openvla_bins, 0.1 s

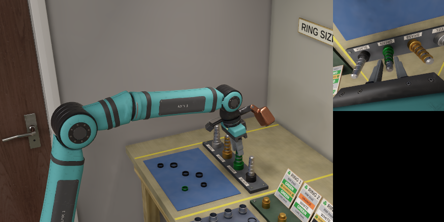R 265 144 1795, 24 84 48, -36 -39 85, 31. Camera 999, -4 -90 -43

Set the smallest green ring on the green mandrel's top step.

114 131 123 128 128 128 71
